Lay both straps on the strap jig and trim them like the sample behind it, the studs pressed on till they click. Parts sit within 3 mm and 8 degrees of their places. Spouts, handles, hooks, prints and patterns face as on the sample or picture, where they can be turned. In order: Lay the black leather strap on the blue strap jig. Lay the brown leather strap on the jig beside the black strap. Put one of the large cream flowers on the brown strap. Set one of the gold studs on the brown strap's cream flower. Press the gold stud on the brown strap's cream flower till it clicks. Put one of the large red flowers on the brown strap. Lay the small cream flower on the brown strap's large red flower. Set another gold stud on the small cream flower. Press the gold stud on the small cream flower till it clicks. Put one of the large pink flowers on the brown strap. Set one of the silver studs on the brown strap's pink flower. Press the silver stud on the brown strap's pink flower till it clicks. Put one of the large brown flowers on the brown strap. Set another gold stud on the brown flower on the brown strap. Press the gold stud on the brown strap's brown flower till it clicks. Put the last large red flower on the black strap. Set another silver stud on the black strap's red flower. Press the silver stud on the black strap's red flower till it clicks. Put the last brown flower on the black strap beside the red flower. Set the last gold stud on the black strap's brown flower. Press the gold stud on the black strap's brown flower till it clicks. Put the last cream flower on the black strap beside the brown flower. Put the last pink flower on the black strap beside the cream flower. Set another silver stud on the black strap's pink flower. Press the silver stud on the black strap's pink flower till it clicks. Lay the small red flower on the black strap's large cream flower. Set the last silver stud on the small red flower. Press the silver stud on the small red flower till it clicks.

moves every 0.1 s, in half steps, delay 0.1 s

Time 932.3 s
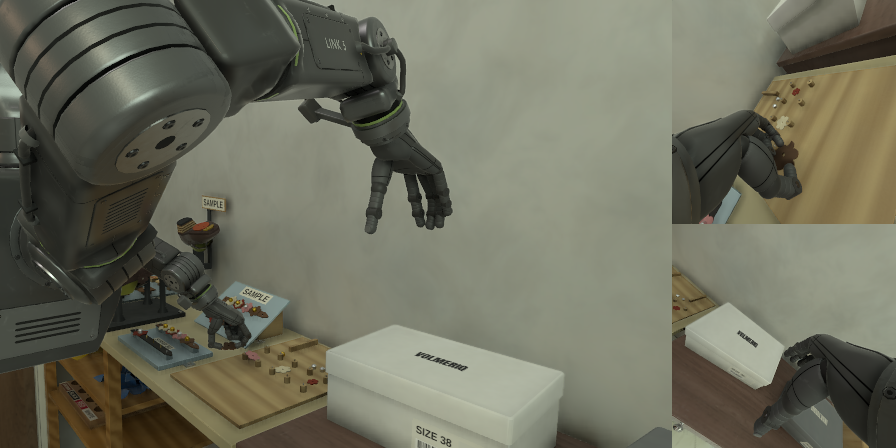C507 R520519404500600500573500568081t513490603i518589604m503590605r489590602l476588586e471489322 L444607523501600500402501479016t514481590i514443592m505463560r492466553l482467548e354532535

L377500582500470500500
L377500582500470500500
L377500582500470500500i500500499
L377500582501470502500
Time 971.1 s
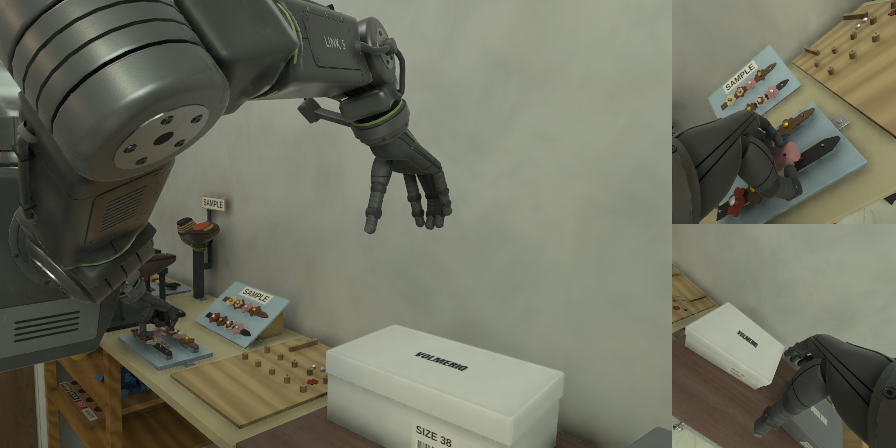C507 R520519404500600500573500568081t513490603i518589604m503590605r489590602l476588586e471489322 L396609550507600493430500428017t514482591i514443592m505463561r492466554l482467549e315528516

hold
L501510494494498495500
L503520490490496490500
L506528488488494487500
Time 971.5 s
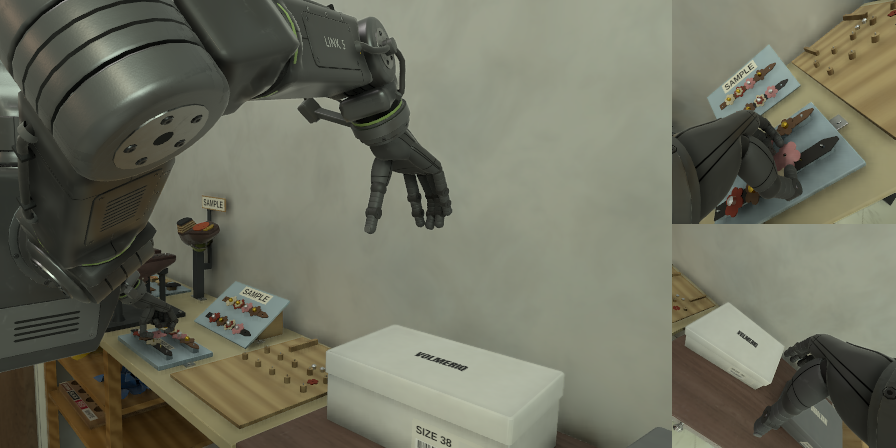C507 R520519404500600500573500568081t513490603i518589604m503590605r489590602l476588586e471489322 L396610549508599492430500428017t514482591i514443592m505463561r492466554l482467549e315528517

L505530486488496487500
L504524492490496490500
L502516496
L500510500
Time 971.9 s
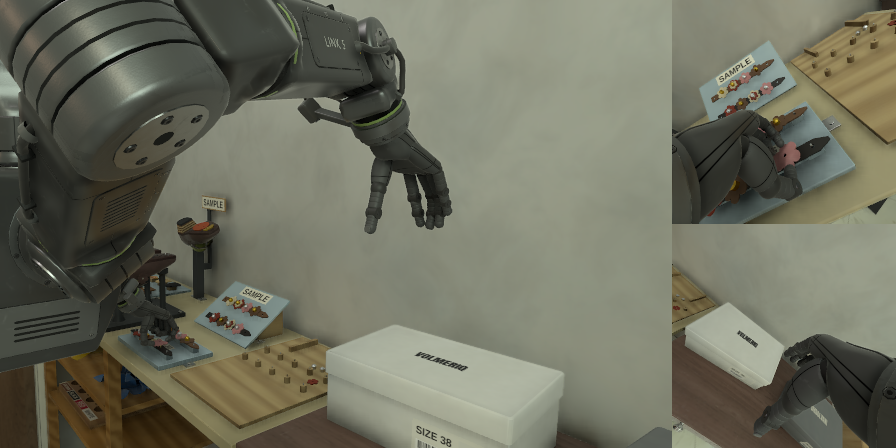C507 R520519404500600500573500568081t513490603i518589604m503590605r489590602l476588586e471489322 L397614548514598486432500427017t514482591i514443592m505463561r492466554l482467549e317528518

L501508502
L501508502
L500508500
L499506498
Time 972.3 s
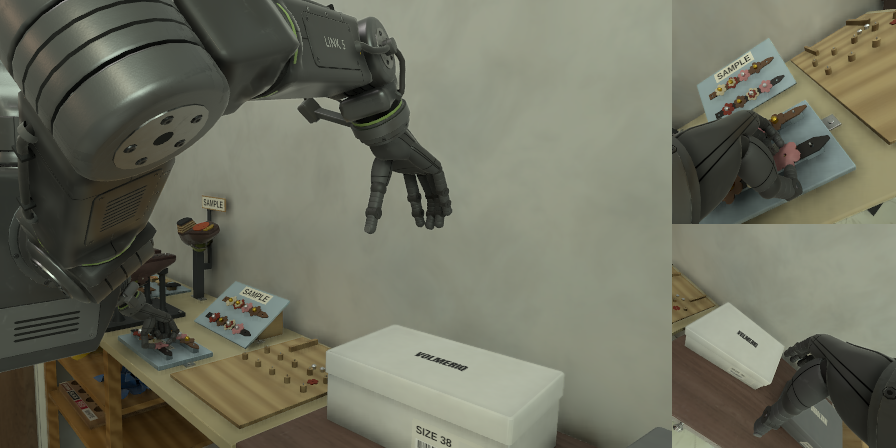C507 R520519404500600500573500568081t513490603i518589604m503590605r489590602l476588586e471489322 L398616548515598485433499426017t514482591i514443592m505463561r492466554l482467549e318529519

hold
hold
hold
hold
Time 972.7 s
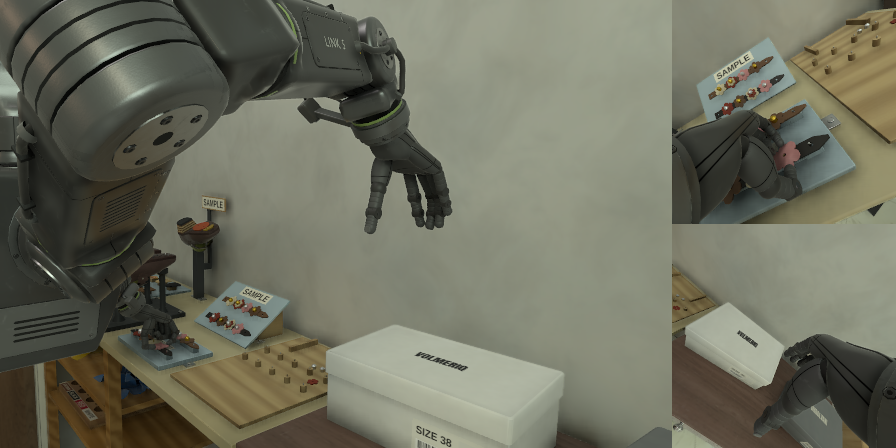C507 R520519404500600500573500568081t513490603i518589604m503590605r489590602l476588586e471489322 L398617548515598485433500426017t514482590i514443592m505463561r492466554l482467549e318529519

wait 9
Li500501500
hold
Li500499500
Lt500502500
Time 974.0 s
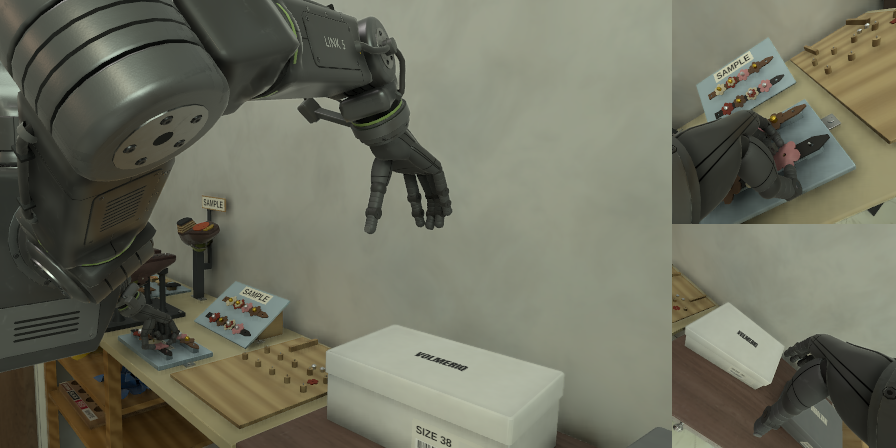C507 R520519404500600500573500568081t513490603i518589604m503590605r489590602l476588586e471489322 L398617548515598485433500426017t514482590i514443592m505463561r492466554l482467549e318529519

Lt500503500i500498500
Lt500504500i500497500
Lt499505500i499493500
Lt498504500i499493500r500500501
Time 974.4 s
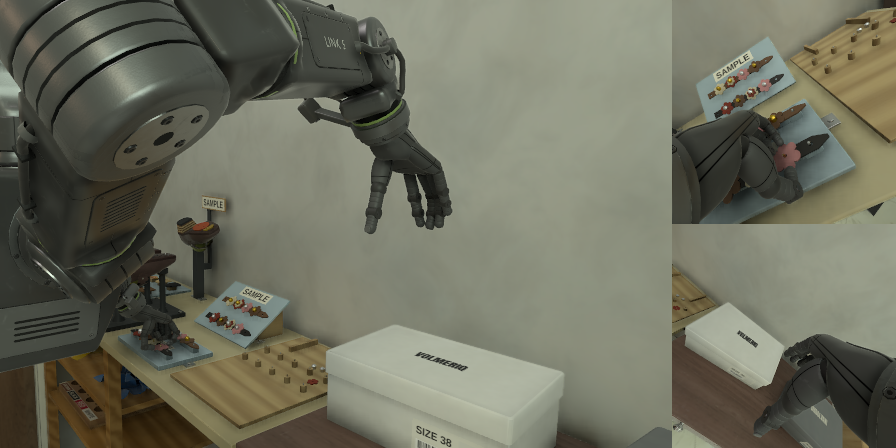C507 R520519404500600500573500568081t513490603i518589604m503590605r489590602l476588586e471489322 L398617548515598485433499426021t514485590i514441592m505463561r492466554l482467549e319529519

Lt499502500m500500501l500500501
Lt501499500i500498500
L499496498l501500501
L499482498t501499500
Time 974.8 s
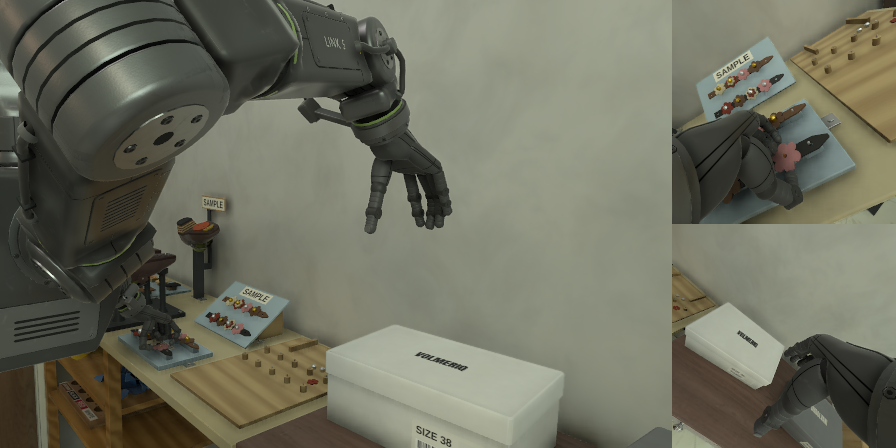C507 R520519404500600500573500568081t513490603i518589604m503590605r489590602l476588586e471489322 L398617548515598485433499426027t512488590i513434592m505463562r492466555l482467550e319529519

L502462499
L528446494501502502500
L562440490504502502500
L599454482505504504500
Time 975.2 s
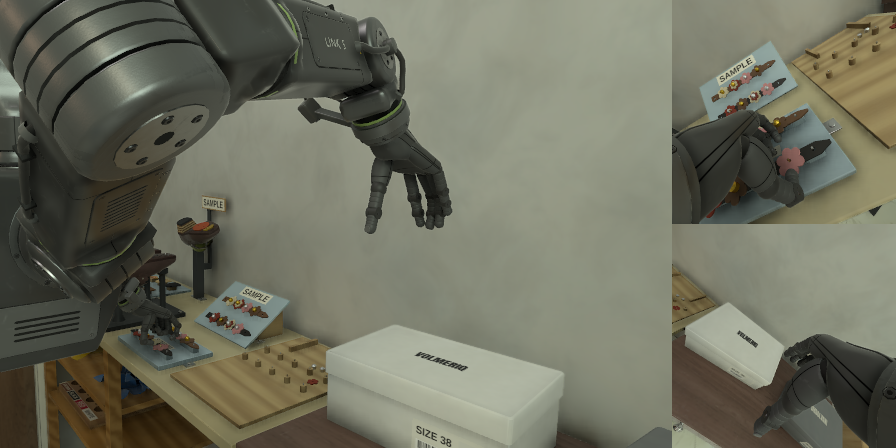C507 R520519404500600500573500568081t513490603i518589604m503590605r489590602l476588586e471489322 L399613548515598486433500426026t513487590i513434592m505463562r492466555l482467550e317528518

L625472481506504505500
L639488477506504505500
L647496477506504505500
L648498476506504505500
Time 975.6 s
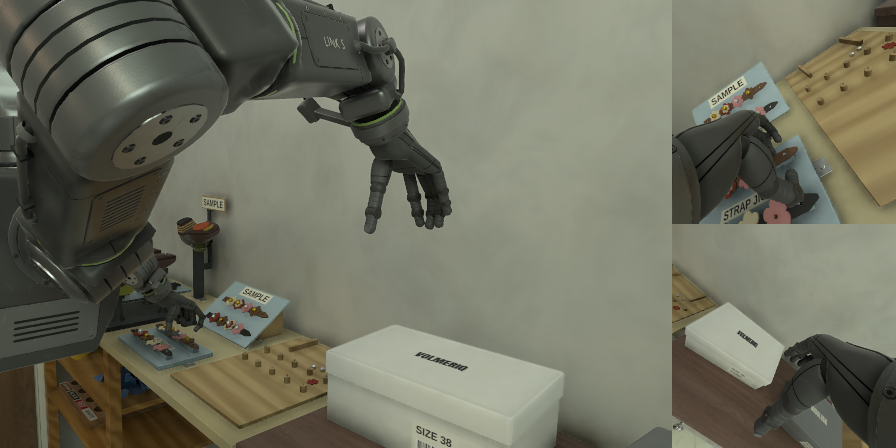C507 R520519404500600500573500568081t513490603i518589604m503590605r489590602l476588586e471489322 L416607545512599488431500428026t513487590i513434592m505463562r492466555l482467550e329528526

L647498474506504505500
L646498473506504505500
L647496474508504504500
L646498475509504506500
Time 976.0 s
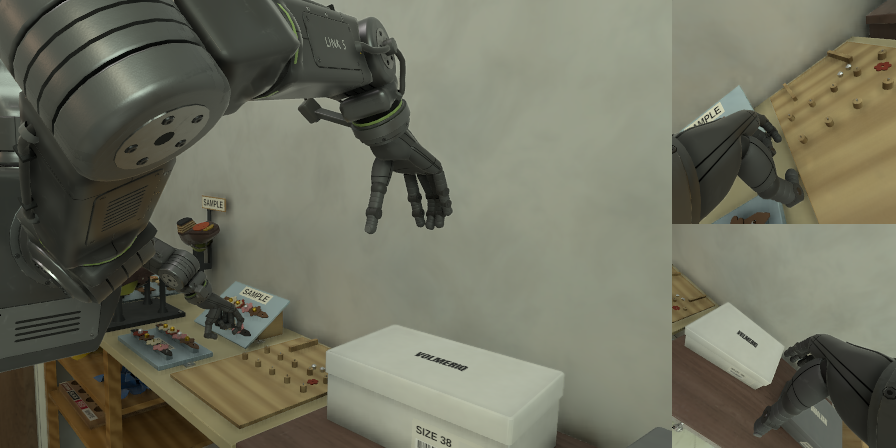C507 R520519404500600500573500568081t513490603i518589604m503590605r489590602l476588586e470489322 L440607542508599491429499429026t513487590i513434592m505463562r492466555l482467550e352530534

L646498475509504506500
L646500475508504507500e656508483
L646504475506504505500e652506471
L641514476508504504500
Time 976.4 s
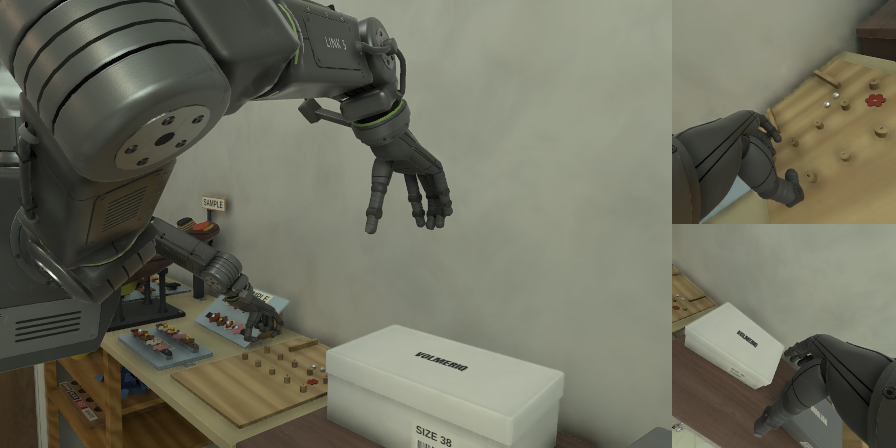C507 R520519404500600500573500568081t513490603i518589604m503590605r489590602l476588586e470489322 L464607538504600495428499431026t513487590i513434592m505463562r492466555l482467550e376533535

L631526479508504504500
L604536483
L573536489504502502500
L540528493
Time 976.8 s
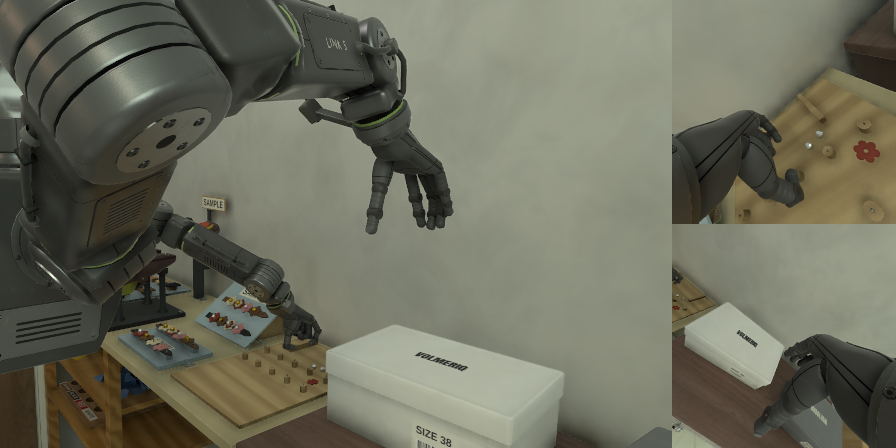C507 R521519404500600500573500568081t513490603i518589604m503590605r489590602l476588586e470489322 L486611535501600498426499432026t513487590i513434592m505463562r492466555l482467550e399536527

hold
hold
L498500504502500499500
hold
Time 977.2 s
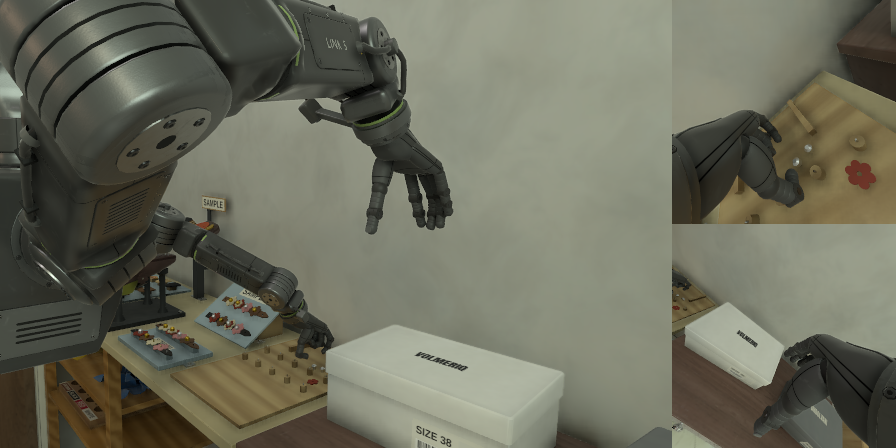C507 R521519404500600500573500568081t513490603i518589604m503590605r489590602l476588586e470489322 L491614534500600499426499433026t513487590i513434592m505463562r492466555l482467550e405539524

hold
L497516500t500495500i500505500
L496532501t501490500
L496540501i501505500
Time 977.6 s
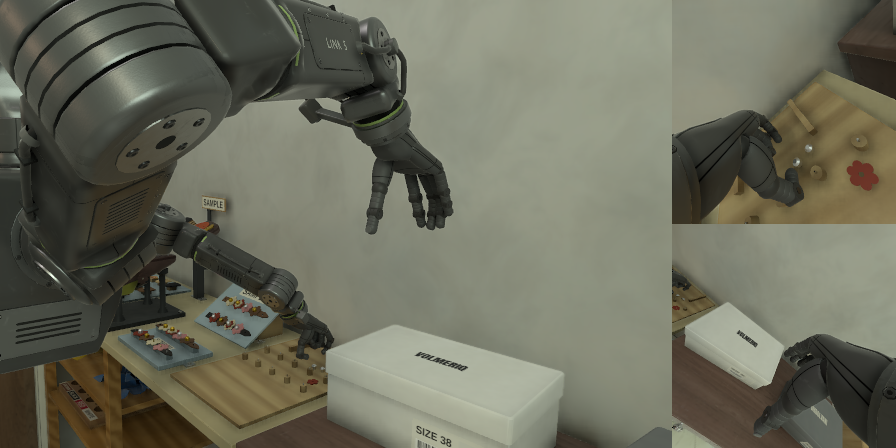C507 R521519404500600500573500568081t513490603i518589604m503590605r489590602l476588586e470489322 L491616534500600499426500433023t514485591i513436592m505463562r492466555l482467550e405539524

L496538501t500499500i501505500
L497524500502500499500t500502500i501505500
Lt500502500i500504500
Lt500498500
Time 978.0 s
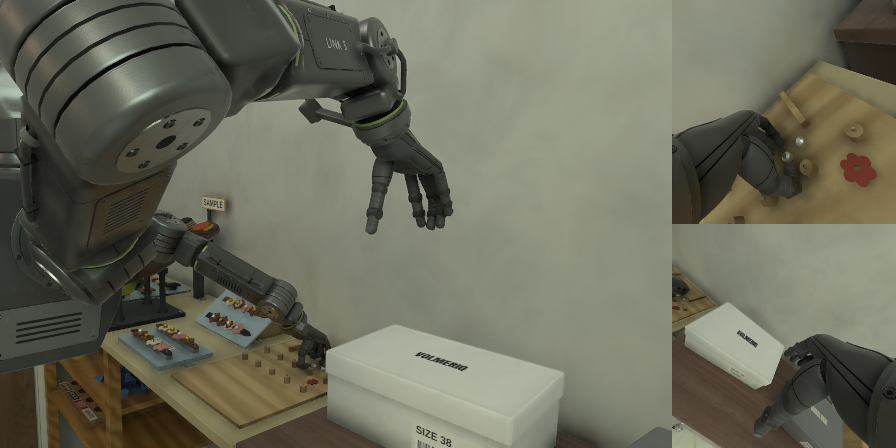C507 R521519404500600500573500568081t513490603i518589604m503590605r489590602l476588586e470489322 L491621534500600500426500433016t514481591i515442592m505463562r492466555l482467550e406543522

Lt500499500
Lt500496499i501504499m500500499r500500499l500500499
Lt500498500i500501500m500501500r500501500l500500499
Lt500497499i500502499r500501500
Lt500499500i499498500m500500501r500500501l500500501
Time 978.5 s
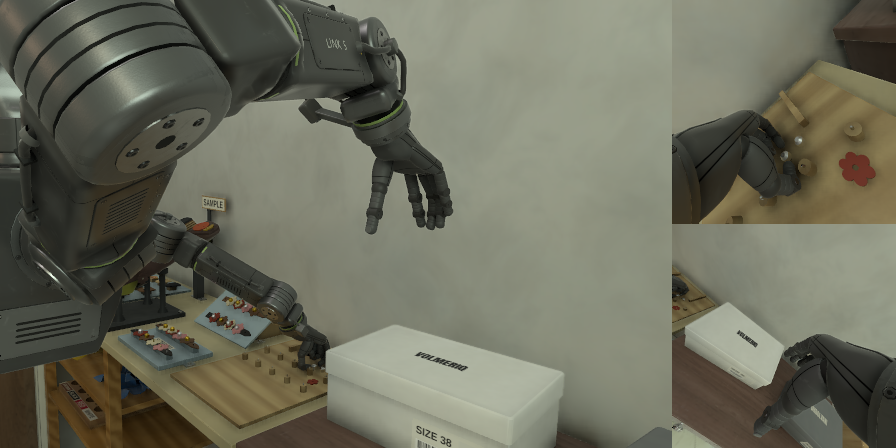C507 R521519404500600500573500568081t513490603i518589604m503590605r489590602l476588586e470489322 L491622534500600500426500433011t514478590i515446591m505463562r492466555l482467550e406544522

L497498502i500498500l500500501
hold
hold
L496498501t500501500
hold
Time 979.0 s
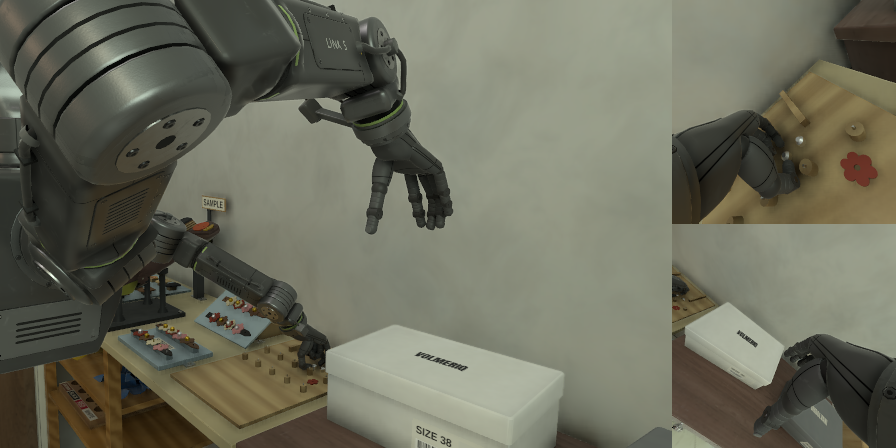C507 R521519404500600500573500568081t513490603i518589604m503590605r489590602l476588586e470489322 L491622535500600500426500433011t514477590i515443591m505463563r492466556l482467550e406544522

hold
hold
Lt500495500i500505500
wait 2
Li501505500
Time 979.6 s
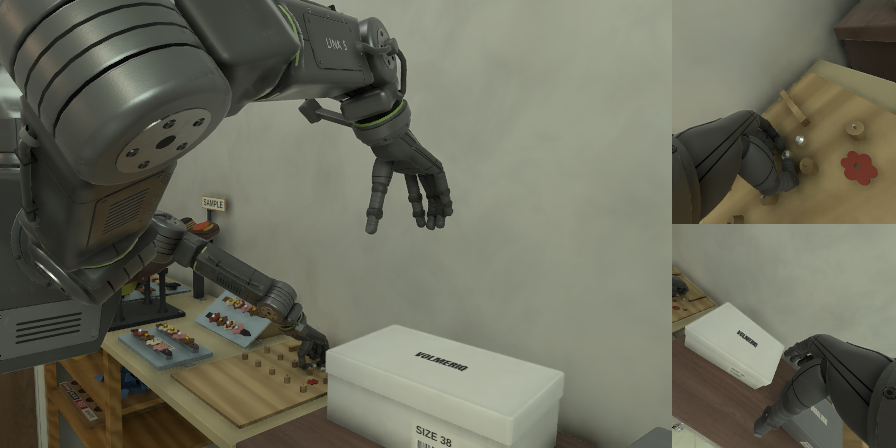C507 R521519404500600500573500568081t513490603i518589604m503590605r489590602l476588586e470489322 L491622535500600500426500433006t514474590i515447591m505463563r492466556l482467550e405543522

Li500505500
Lt500499500
Lt501500500i500503500
Lt501500499i501502499m500500499r500500499l500500499
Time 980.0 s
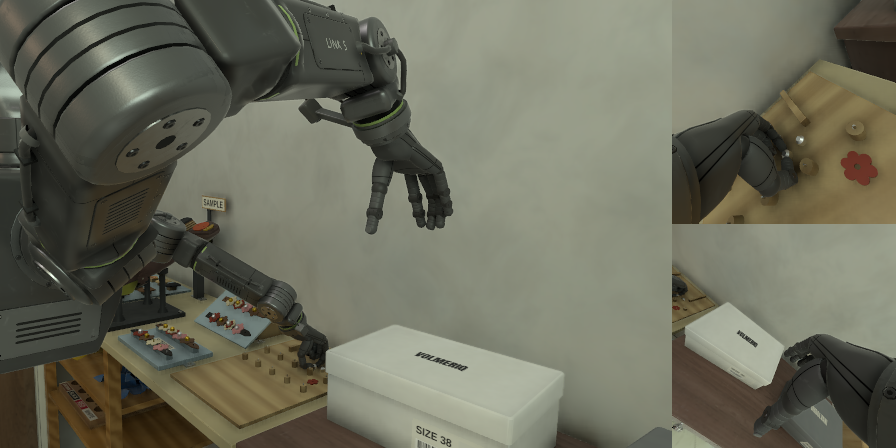C507 R521519404500600500573500568081t513490603i518589604m503590605r489590602l476588586e470489322 L491622535500600500426500433003t514473590i515451592m505463563r492466556l482467550e405543522

Lt501497498i501504497m500500497r500500498l500500498
Lt500495497i501505496r500500497l501500498
L497488500m500500497l501500498
L497472500t501493498i501506498m500500497r500500498l501499498e499478506
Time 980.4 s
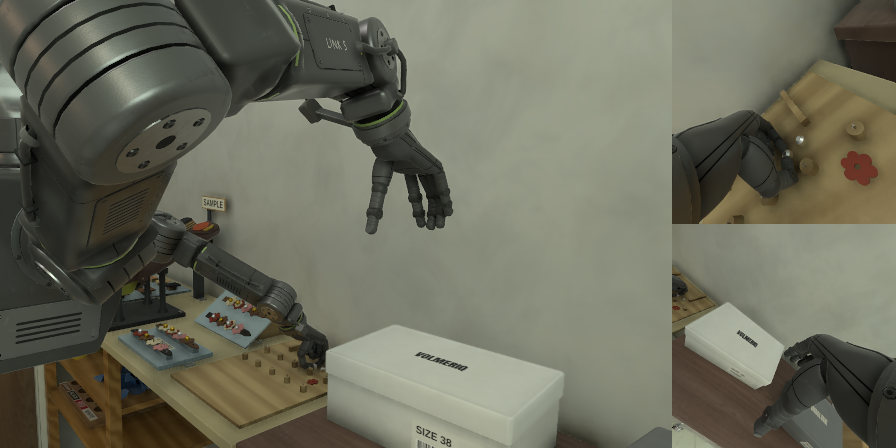C507 R521519404500600500573500568081t513490603i518589604m503590605r489590602l476588586e470489322 L491622535500600500426500433002t515472589i516453591m505463560r492466554l482467548e405543522

L490446503t501494498r500500498
L475422503m500500497r500500498l500500498
L446418507r500500498l500500498
L411438513
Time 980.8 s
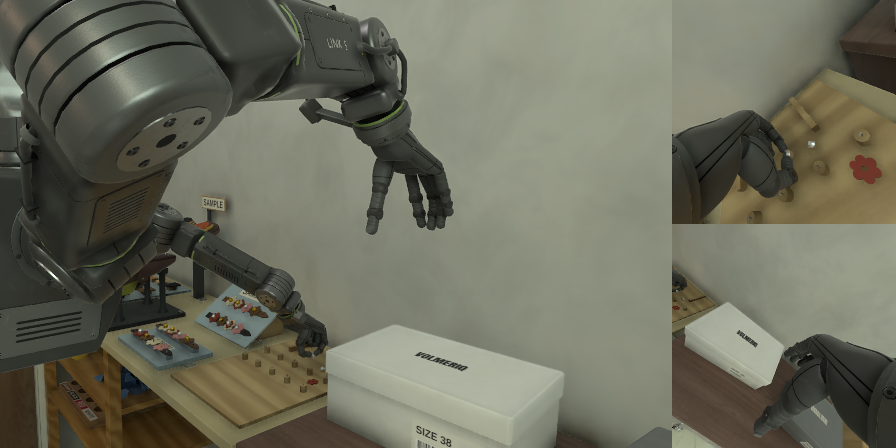C507 R521519404500600500573500568081t513490603i518589604m503590605r489590602l476588586e470489322 L489613535501600500426501433002t515472590i516453592m505463557r492466551l482467546e403539524

L381464517m500500498r500500498l500500498e397462548
L367484521
L361492520
L359498521m500499498r500499498l500499499
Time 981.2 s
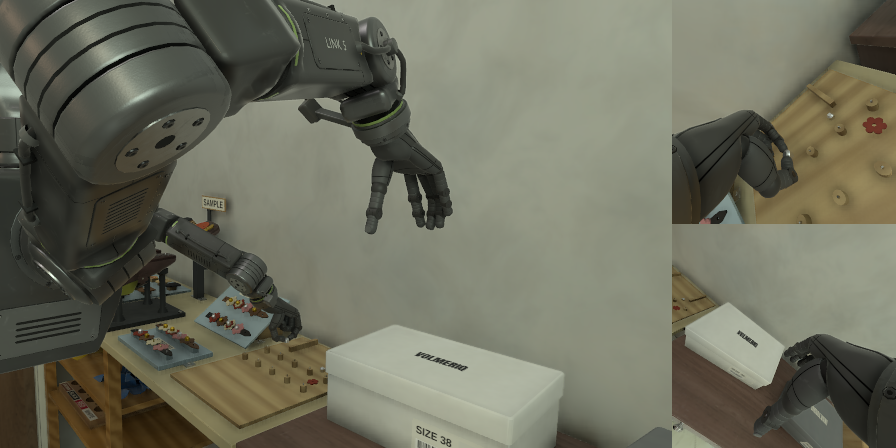C507 R520519404500600500573500568081t513490603i518589604m503590605r489590602l476588586e470489322 L472607538501600501426501433002t515472590i516453592m505463555r492466549l482467544e388532532

L359498521
L359500521
L358500519e369488497
L358502519e367484488
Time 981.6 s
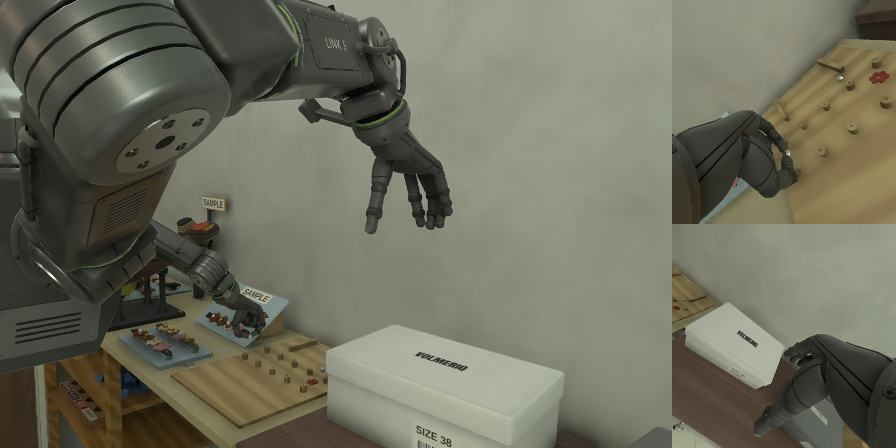C507 R520519404500600500573500568081t513490603i518589604m503590605r489590602l476588586e470489322 L450606541501600500426501433002t515472590i516453592m505462553r492466548l482466543e366531536

L358502519
L361500520r500499499l500499499
L361500520
L361502520
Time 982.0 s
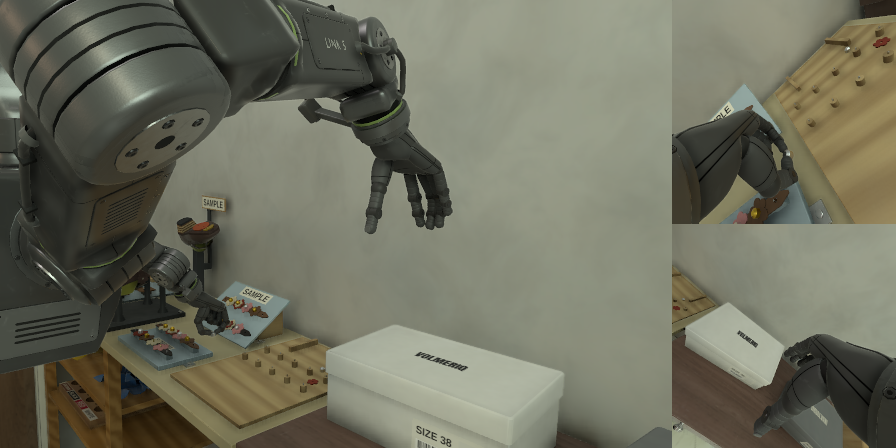C507 R520519404500600500573500568081t513490603i518589604m503590605r489590602l476588586e470489322 L427607545501600500426501433002t515472590i516453592m505462553r492465547l482465543e344529533

L364508520
L370514518
L387520515
L414524511
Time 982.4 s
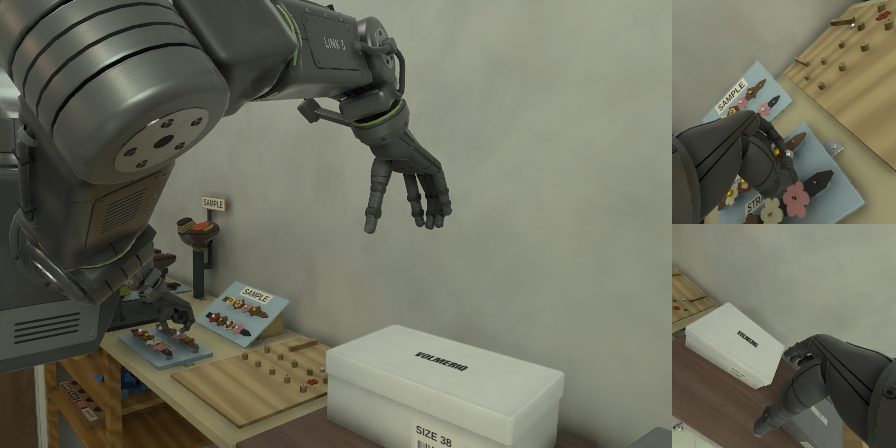C507 R520519404500600500573500568081t513490603i518589604m503590605r489590602l476588586e471489322 L406608548501600500426501433002t515472590i516453592m505462553r492465547l482465542e324528523

L443520507
hold
hold
hold
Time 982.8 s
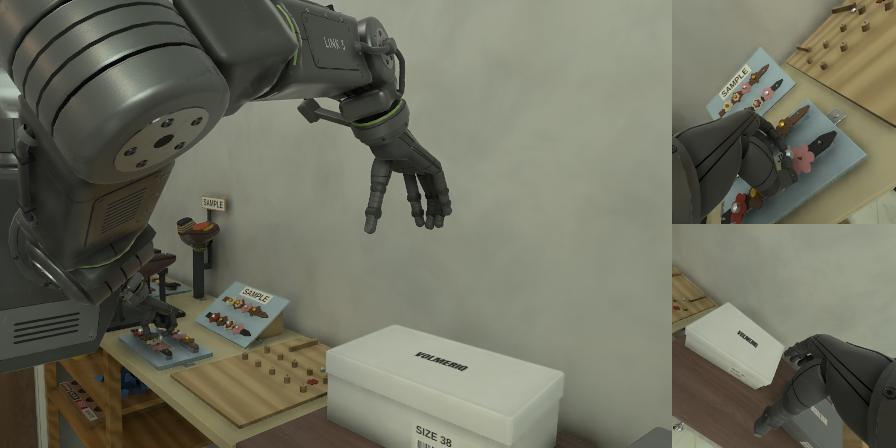C507 R520519404500600500573500568081t513490603i518589604m503590605r489590602l476588586e471489322 L396611549501600500426501433002t515472590i516453592m505462553r492465547l482465542e317528518

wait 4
L500500497
hold
hold
Lt501494498i501507496r499499500
hold
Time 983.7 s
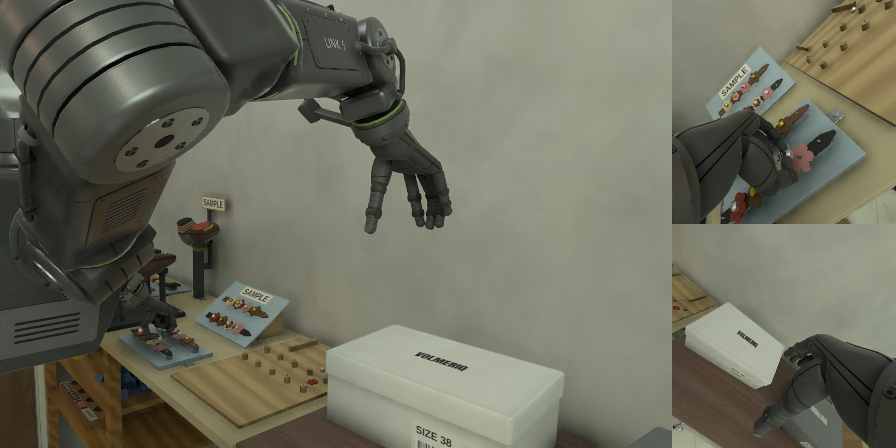C507 R520519404500600500573500568081t513490603i518589604m503590605r489590602l476588586e471489322 L396611549501600500426500433002t515472590i516453592m505462553r492465547l482465542e317528518

hold
L502506496505500504500
L504514495510500507500
L506518495510500507500
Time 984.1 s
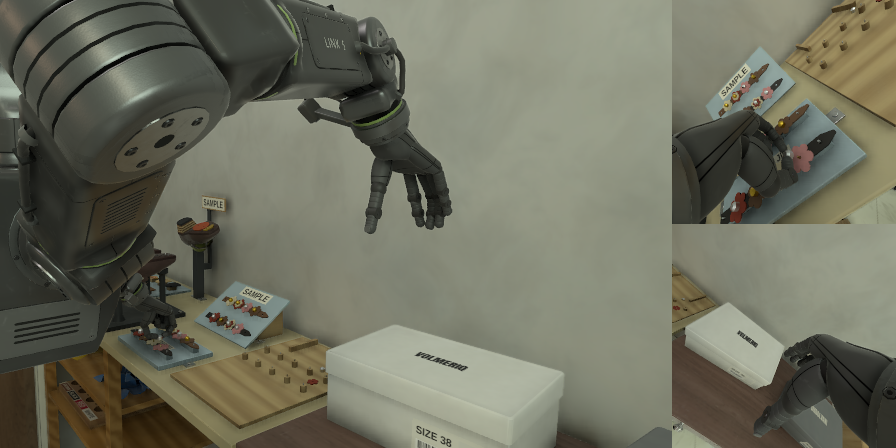C507 R520519404500600500573500568081t513490603i518589604m503590605r489590602l476588586e471489322 L396611549500600500426500433002t515472590i515453592m505462553r491464547l482465542e317529518

L505518496
L502514499504500502500
L499512498
hold
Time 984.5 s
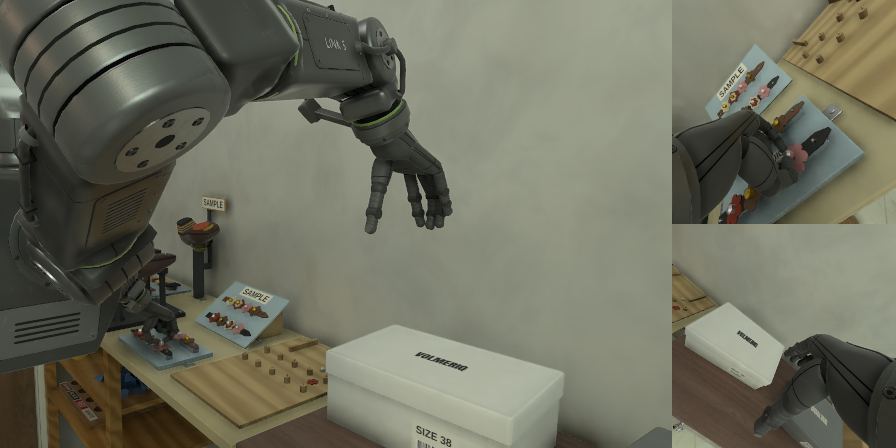C507 R520519404500600500573500568081t513490603i518589604m503590605r489590602l476588586e471489322 L397614549497600505426501433002t515472590i515453592m505462553r491464547l482465542e319529520

hold
L499502498
hold
hold
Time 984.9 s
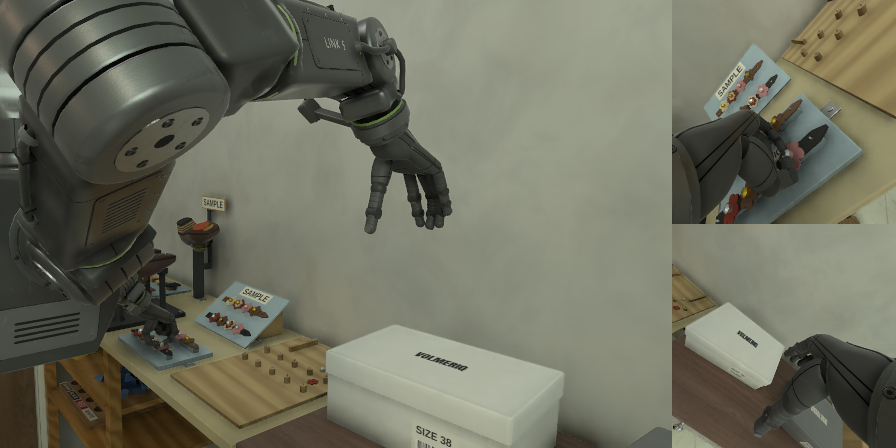C507 R520519404500600500573500568081t513490603i518589604m503590605r489590602l476588586e471489322 L397616549497600505426501433002t515472590i516453591m505462553r491464547l482465542e320529521

hold
Lt500497499i501503498
Lt501500500i500501500
Lt500501500i500499500
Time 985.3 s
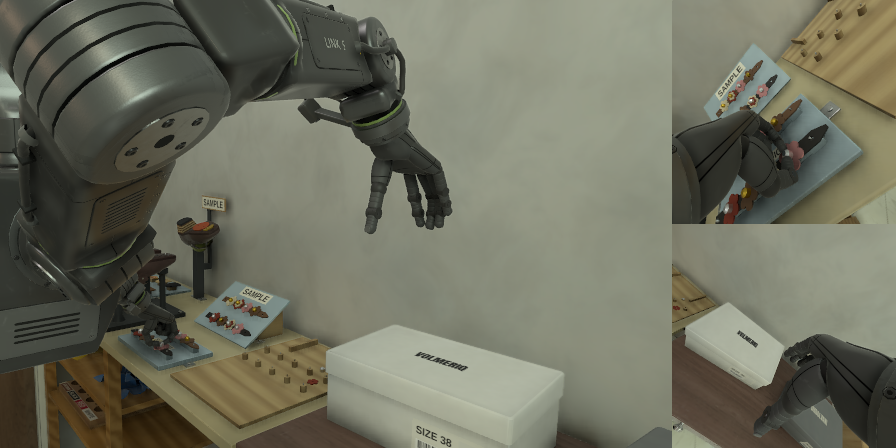C507 R520519404500600500573500568081t513490603i518589604m503590605r489590602l476588586e471489322 L397616549497600505426501433002t515472590i516453591m505462553r491464547l482465542e320529521

Lt500502500i500498500
hold
Li500499500
L499494498496500498500
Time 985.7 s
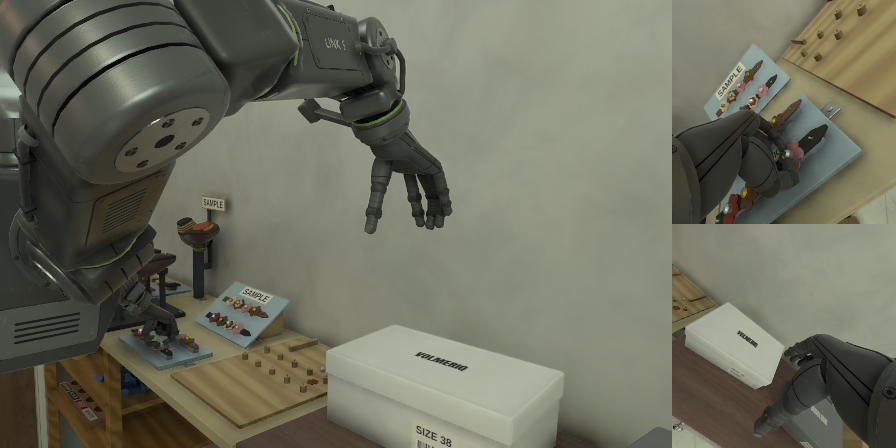C507 R520519404500600500573500568081t513490603i518589604m503590605r489590602l476588586e471489322 L397616549497600505426501433005t515474590i516451591m505462553r491464547l482465542e320529521

L500486497491500494500t500499500i499498500m500501503r500500501l500501501
L500482497490500493500t500498500m500501506r500500503l501502504
L500484497m500502506r500501503l500501503
Lm500500505r500502505l501501505
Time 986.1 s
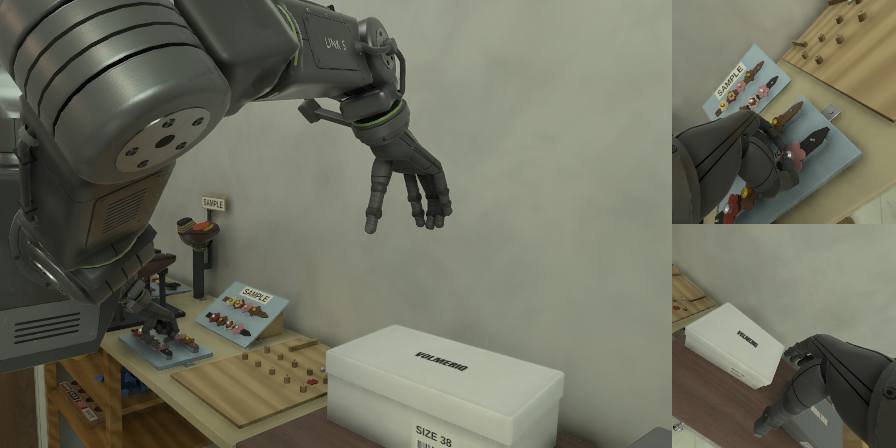C507 R520519404500600500573500568081t513490603i518589604m503590605r489590602l476588586e471489322 L398614549499600502426500433005t515474590i515450591m505463556r491464548l482466544e319529520

Lm500500502r500501503
Lm500500502r500500503
Lm500500502r500500502l500501502
L499500498t499498500i500502500m500500502r500501503
